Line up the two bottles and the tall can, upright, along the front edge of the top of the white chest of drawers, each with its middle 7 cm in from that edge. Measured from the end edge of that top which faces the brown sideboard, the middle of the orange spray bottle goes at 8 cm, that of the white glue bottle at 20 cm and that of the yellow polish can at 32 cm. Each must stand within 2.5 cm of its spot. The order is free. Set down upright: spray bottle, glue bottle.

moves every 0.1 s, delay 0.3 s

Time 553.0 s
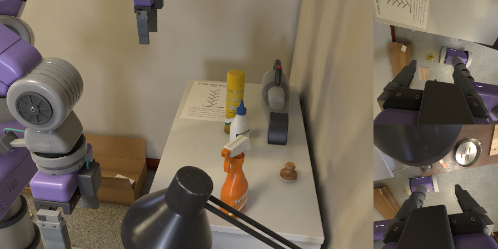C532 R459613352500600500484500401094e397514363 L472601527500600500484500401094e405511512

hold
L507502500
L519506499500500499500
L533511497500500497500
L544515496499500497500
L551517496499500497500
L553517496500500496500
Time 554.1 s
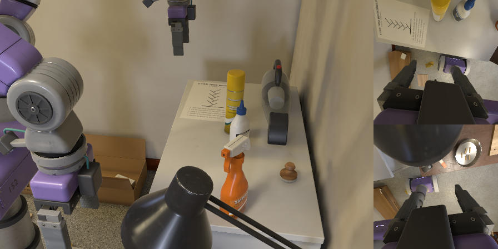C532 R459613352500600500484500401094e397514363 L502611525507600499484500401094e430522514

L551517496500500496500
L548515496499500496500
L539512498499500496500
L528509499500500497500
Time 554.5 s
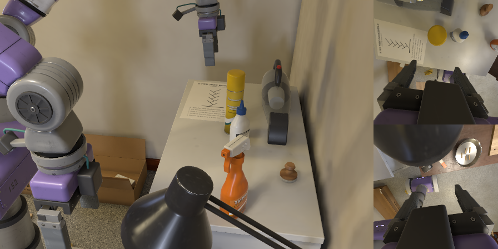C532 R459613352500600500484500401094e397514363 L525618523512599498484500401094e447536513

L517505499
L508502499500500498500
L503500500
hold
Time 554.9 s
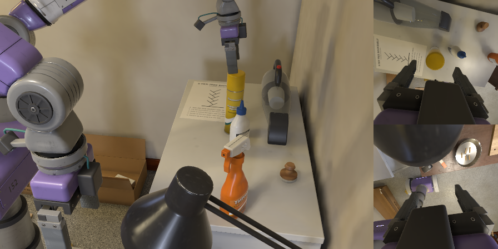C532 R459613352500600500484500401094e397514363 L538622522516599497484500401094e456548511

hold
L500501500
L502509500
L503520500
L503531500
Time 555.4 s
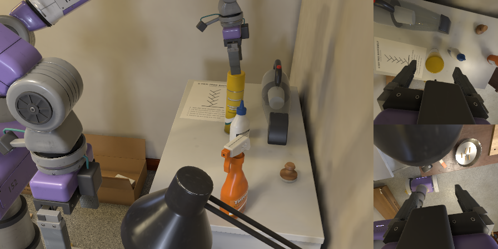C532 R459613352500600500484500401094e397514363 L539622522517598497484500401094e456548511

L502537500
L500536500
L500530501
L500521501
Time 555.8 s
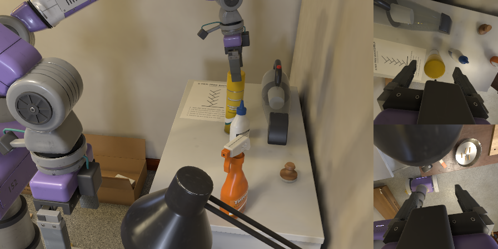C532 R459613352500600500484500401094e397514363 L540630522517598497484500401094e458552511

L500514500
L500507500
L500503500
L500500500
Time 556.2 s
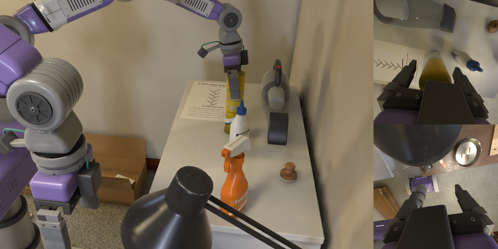C532 R459613352500600500484500401094e397514363 L540644522517598497484500401094e461559512

L500500500500500500460
L500499500500500500460
L500499500500500500460
hold
hold
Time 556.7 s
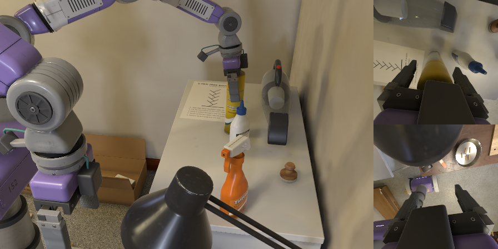C532 R459613352500600500484500401094e397514363 L540645522517598497484500401094e461559512

hold
L500500500500500500468
hold
hold
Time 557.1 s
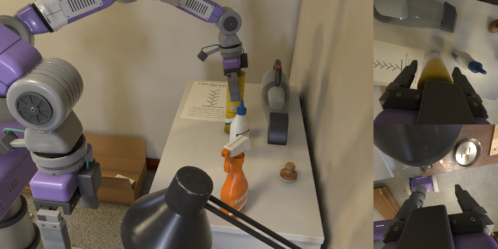C532 R459613352500600500484500401094e397514363 L540645522517598497484500401076e461559512

hold
hold
hold
hold
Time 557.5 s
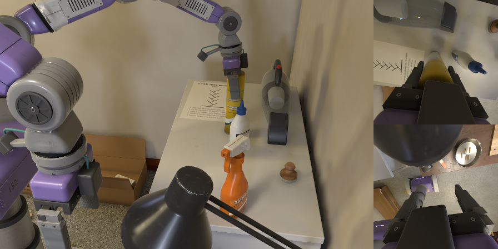C532 R459613352500600500484500401094e397514363 L540645522517598497484500401059e461559512

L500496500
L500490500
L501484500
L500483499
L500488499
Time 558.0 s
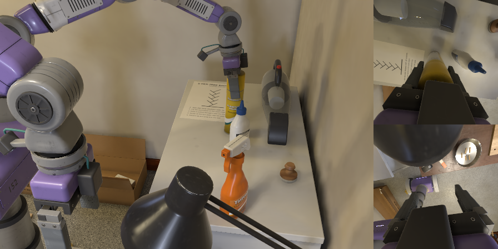C532 R459614353500600500484500401094e397514363 L540644522517598497484500401059e461558512

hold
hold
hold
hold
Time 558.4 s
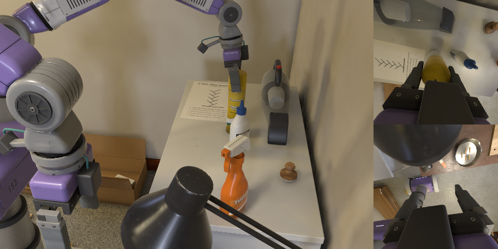C532 R458613352500600500484500401094e397514363 L540639522517598497484500401061e460556511

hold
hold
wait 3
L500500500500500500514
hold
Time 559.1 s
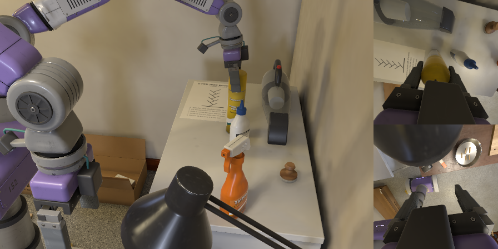C532 R459613352500600500484500401094e397514363 L540639522517598497484500401060e460556511

hold
hold
hold
hold
L500501500
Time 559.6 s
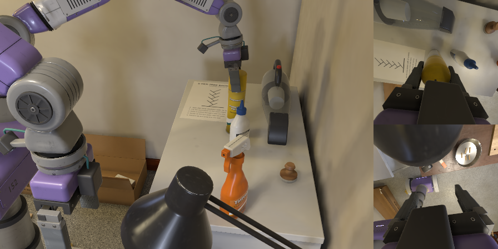C532 R459613352500600500484500401094e397514363 L540639522517598497484500401072e460556511

L501506500
L502512500
L503514500
L503512500
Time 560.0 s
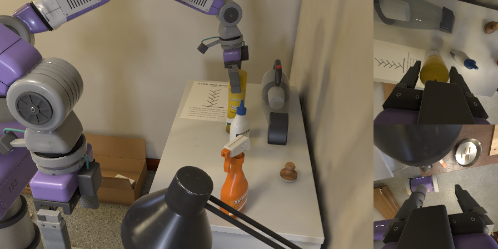C532 R459613352500600500484500401094e397514363 L540640522517598497484500401074e460557511

L501508500
hold
hold
L500500500500500500460
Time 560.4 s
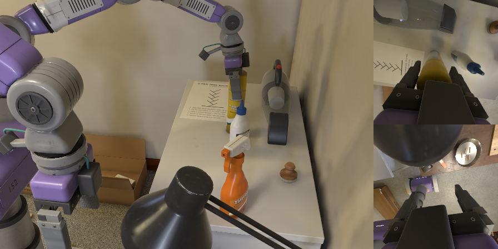C532 R459614352500600500484500401094e397514363 L541645522517598497484500401074e462560511

L500500500500500500460
L500500500500500500460
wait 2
L500500499500500500460
L500499499500500500490
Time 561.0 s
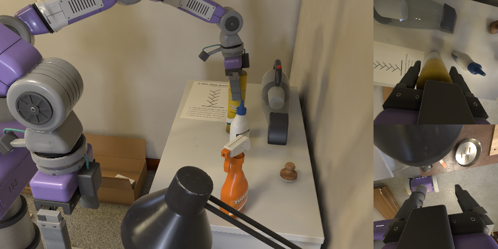C532 R459613352500600500484500401094e397514363 L541645522517598497484500401063e462560511

L500495500500500500490
L501490500500500500490
L501485500
L500482500
L500487500
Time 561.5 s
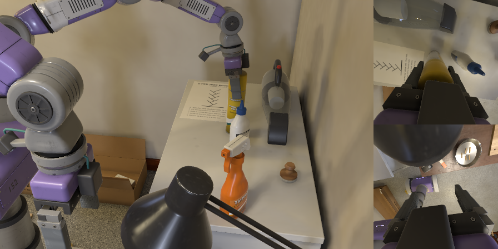C532 R459614352500600500484500401094e397514363 L541644522517599497484500401060e461560511

L500494500
hold
hold
hold
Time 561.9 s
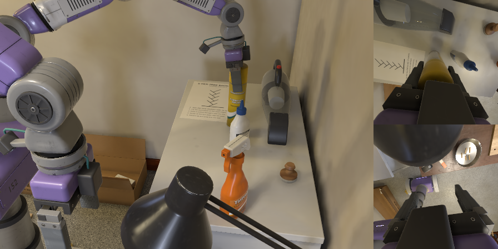C532 R459613352500600500484500401094e397514363 L541639522517598497484500401060e461557511

hold
L491499495
L481499490
L470498485
L462498481
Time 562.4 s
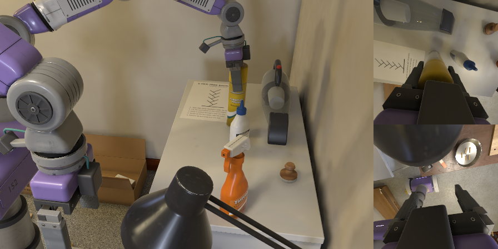C532 R459614352500600500484500401094e397514363 L541639522517598497484500401060e460555511

L457499477
L455499476
L455500476
L456500477
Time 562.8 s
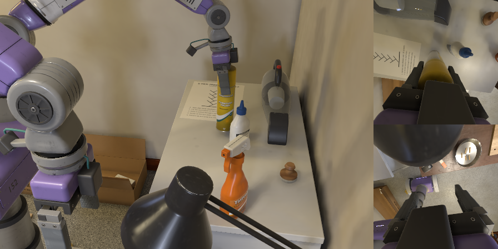C532 R459613352500600500484500401094e397514363 L527639515518598497484500401060e451540510

L462504480
L470508484
L482512491
L492512496
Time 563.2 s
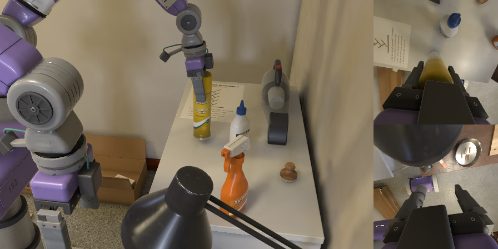C532 R459613352500600500484500401094e397514363 L508639504518598497484500401060e443529507

L498509499
L500506500500500500534
hold
hold
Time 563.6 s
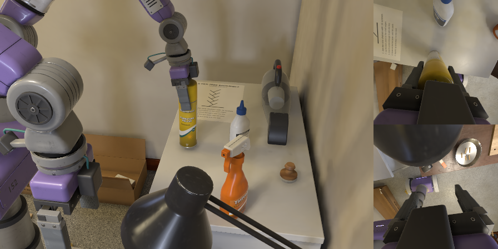C532 R459614352500600500484500401094e397514363 L501644501517598497484500401060e444529506

hold
hold
hold
hold
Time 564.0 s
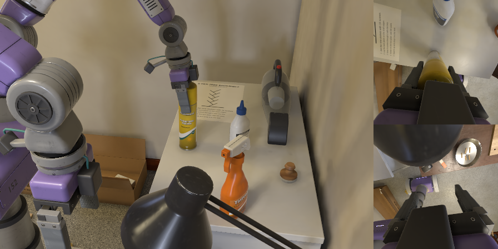C532 R459613352500600500484500401094e397514363 L501645501517598497484500401075e444529506

hold
L500490500
L500478500
L499466499
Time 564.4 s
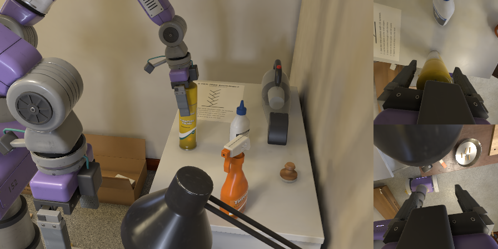C532 R459613352500600500484500401094e397514363 L501645501517598497484500401094e444529506

L502459499
L514463498
L527475497500501501472
L538492495500506501500
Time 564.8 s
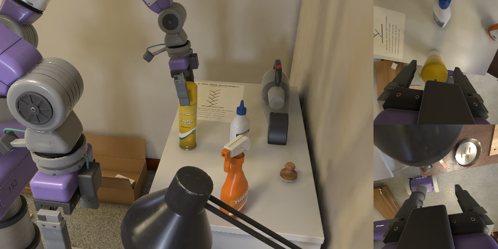C532 R459613352500600500484500401094e397514363 L501634501517598497484500401094e439525506

L545505494500512500500
L547512494500516500500
L547512494500519500500
L543511494500521499500
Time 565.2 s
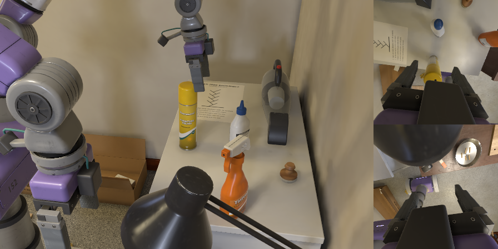C532 R459614352500600500484500401094e397514363 L517626499516599496475500403073e444529505

L538510495500520499500
L529507497500517499500
L519505498500514499500
L510501498500508499500
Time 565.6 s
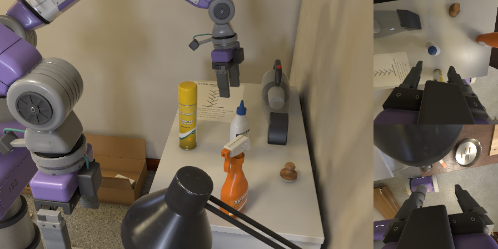C532 R459614352500600500484500401094e397514363 L533631496514599491451499413066e455541505

L505499499
hold
L501500500500500500500
hold
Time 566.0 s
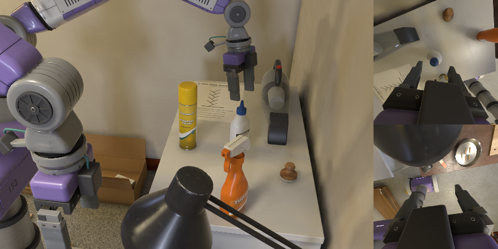C532 R459613352500600500484500401094e397514363 L541632496513599489437500422066e461552503

hold
L500511500
L500523500
L500532501
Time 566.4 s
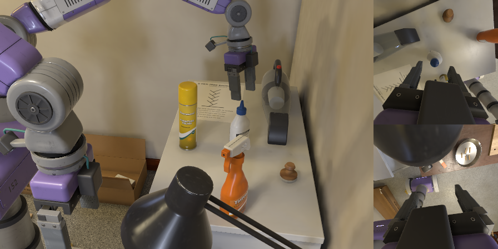C532 R459613352500600500484500401094e397514363 L541632496513599489437500422066e461553503

L500532501
L499527500
L500518500
L500508500
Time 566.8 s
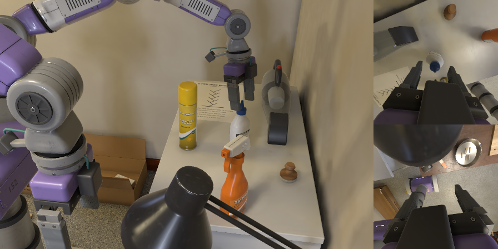C532 R459614352500600500484500401094e397514363 L541644496513599489437500422066e464559504

hold
hold
L500500500500500500493
hold
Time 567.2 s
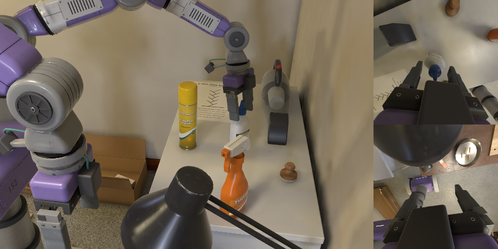C532 R459613352500600500484500401094e397514363 L541649496513599489437500422066e465561504

hold
L500500500500500500493
hold
L500500500500500500493
hold
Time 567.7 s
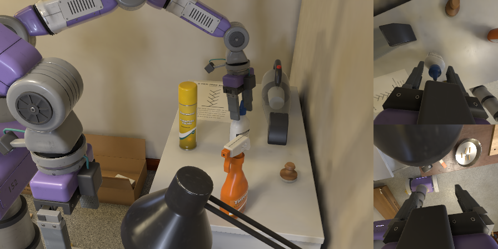C532 R459613352500600500484500401094e397514363 L541649496513599489437500422054e465561504

L500500500500500500493
hold
L500500500500500500493
hold
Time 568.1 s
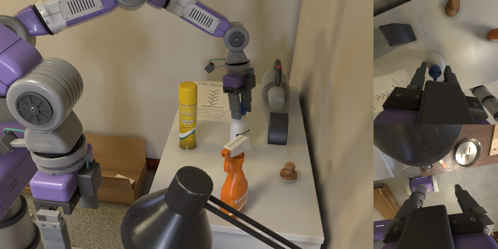C532 R459613352500600500484500401094e397514363 L541649496513599489437500422040e465561504

L500500500500500500493
hold
L500500500500500500493
L500499500
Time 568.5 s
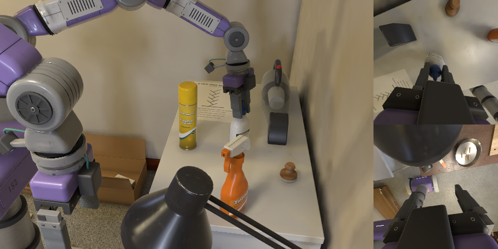C532 R459613352500600500484500401094e397514363 L541649496513598489437500422029e465561504

L500495500
L500490500500500500504
L500485500
L500483500
L500487500
